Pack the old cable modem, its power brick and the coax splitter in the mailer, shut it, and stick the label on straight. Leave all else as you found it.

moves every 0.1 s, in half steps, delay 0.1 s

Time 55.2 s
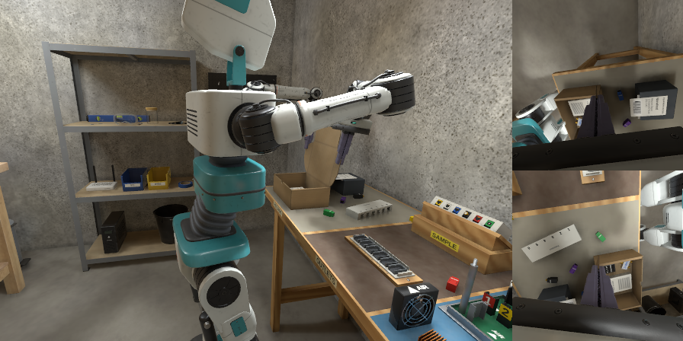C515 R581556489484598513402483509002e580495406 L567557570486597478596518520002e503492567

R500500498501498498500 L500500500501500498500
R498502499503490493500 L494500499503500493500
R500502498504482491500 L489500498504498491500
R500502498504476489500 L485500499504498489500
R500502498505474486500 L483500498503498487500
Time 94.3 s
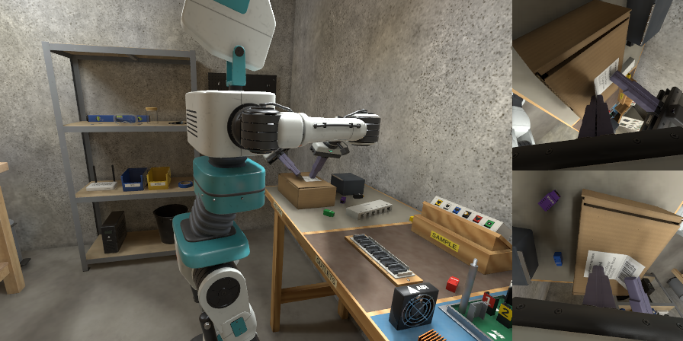C515 R565582530472589536407484467000e576518431 L550577523560556443576438520000e441517585

L500498500500500500512
hold
hold
hold
hold
hold
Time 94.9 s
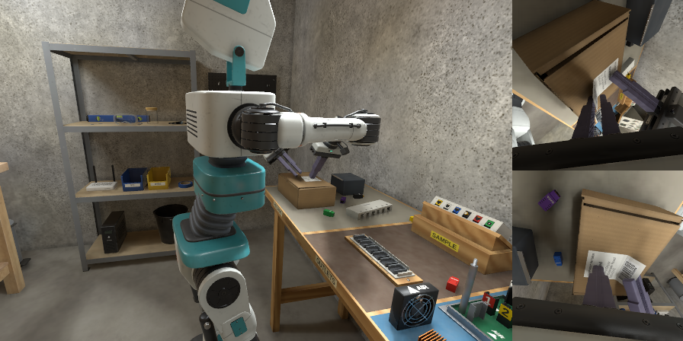C515 R565582530472589536407484467000e576518431 L550577523560556443576438520012e441517585

L489494498
L470486493
L458478497
L457474510
L465476535
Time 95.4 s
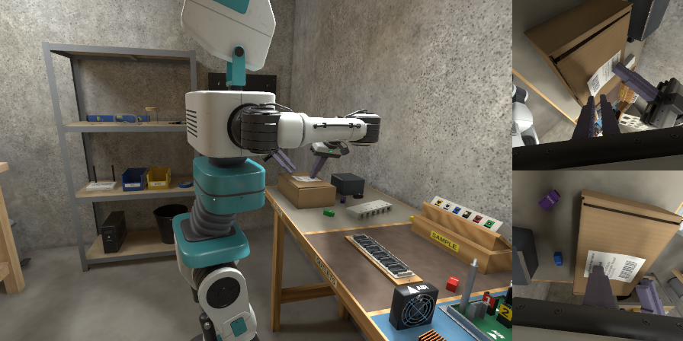C515 R565582530472589536407484467000e576518431 L541572523561556443576438520012e430517582

L479476567
L496470587
L512464594
L523462587
L526464574
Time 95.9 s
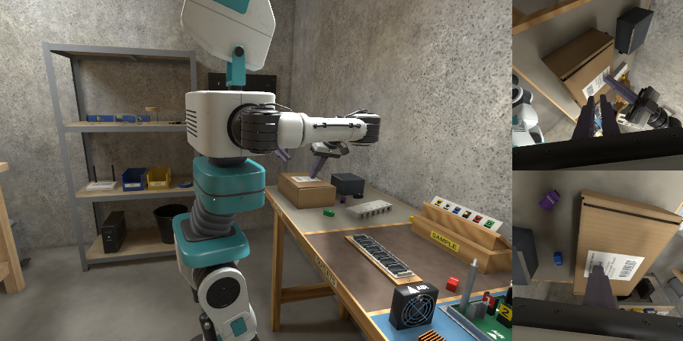C515 R565582530472589536407484467000e576518431 L541563545560556443576438520012e425518580

R499502502 L520476551
R496488501 L509490522
R479482497
R454486488
R453504484e507488486
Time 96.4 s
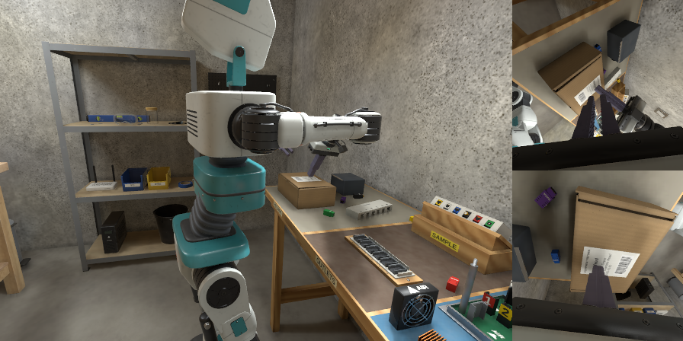C515 R560579529472589536407484467000e577516430 L543560552560556443576438520012e428517581

R471520490
R489522496
hold
R496502499
R493490497
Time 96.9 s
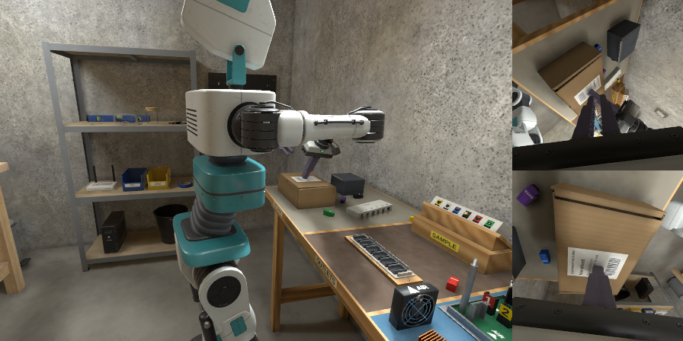C515 R556581528473589536407485467000e577515428 L543560551560556443576438520012e428516581

R476484493
R454488488
R454502486
R471518492
R489522496
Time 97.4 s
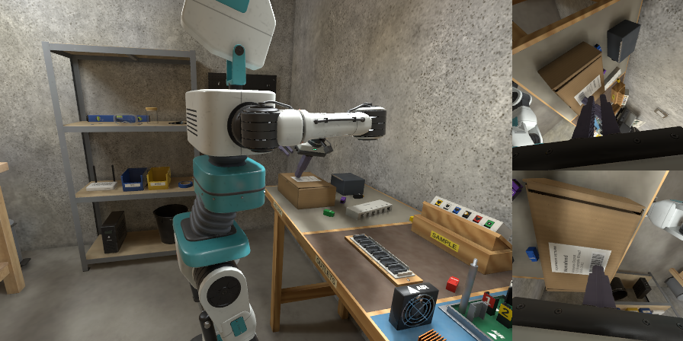C515 R547581525473589536407485467000e578514427 L543560551560556443576438520012e428516581

R496512499
R496500499
R496480499
R498470499
R502480500
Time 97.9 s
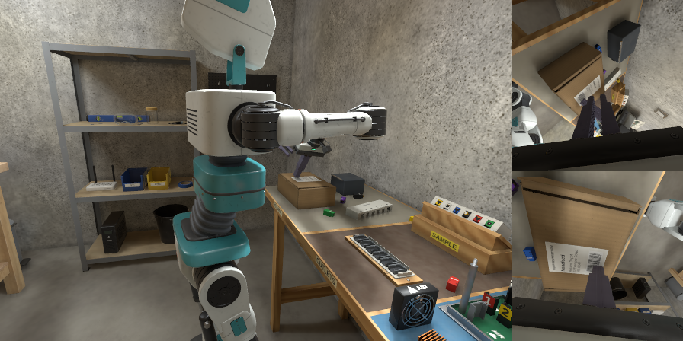C515 R547578525472589536407484467000e578512427 L543560552560556443576438520012e428516581

hold
R500500502
hold
R500486500500500500540 L500500500500500500540
R500460498500500500540 L500500500500500500540
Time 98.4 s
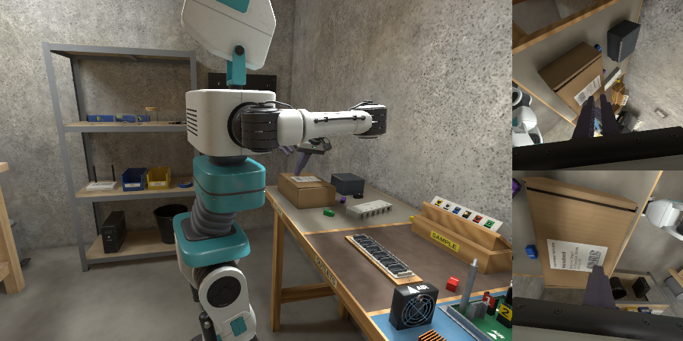C515 R547576525472589536407484467000e578511427 L543560552560556443576438520012e428516581

R504446483500500500540 L500500500500500500540
R510450455500500500540 L500500500500500500540
R517462432500500500540 L500500500500500500540
R520480417498500500540 L500500498500500500524
R519490415500500500524
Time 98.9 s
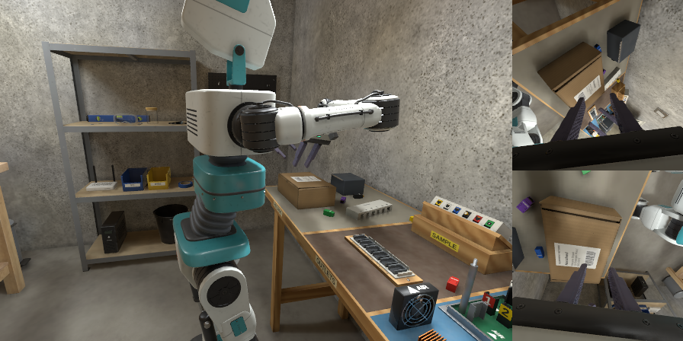C515 R550565511473589536407485468067e581505413 L543560551560556443576438520053e428516581

R519492413e509494416
R516494420e504496421
R513496433e500500438
R510496456e499500459
R506498482
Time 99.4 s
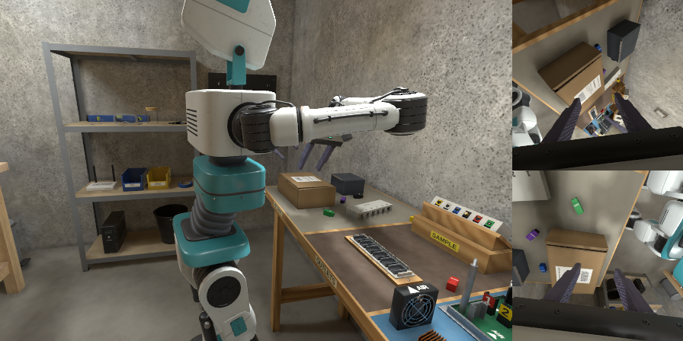C515 R554563492473589537407485468070e582505393 L543560551561556443576438520070e428516581

hold
R500502500
hold
hold
hold
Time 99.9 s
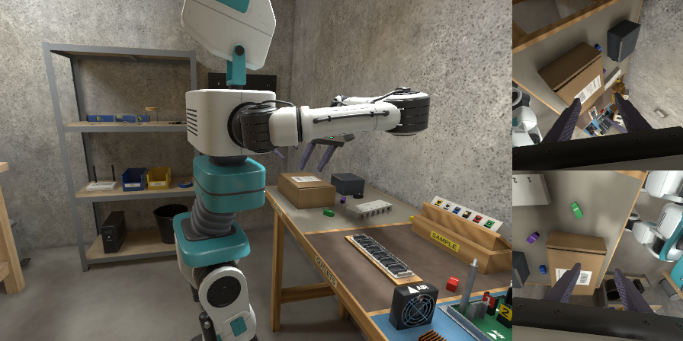C515 R554563492473589536407485467070e582505393 L543560551560556443576438520070e428516581

hold
hold
hold
hold
hold
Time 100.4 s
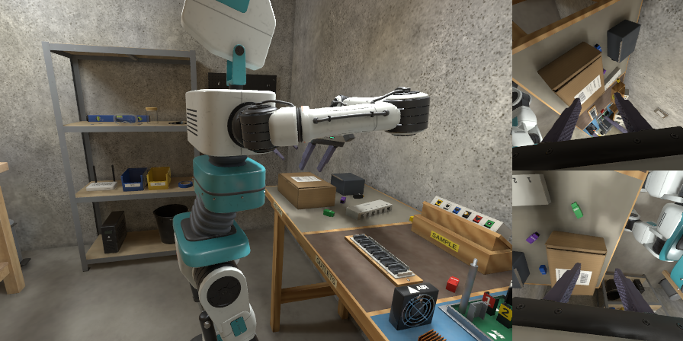C515 R554563492473589536407485467070e582505393 L543560551560556443576438520070e428516581

done
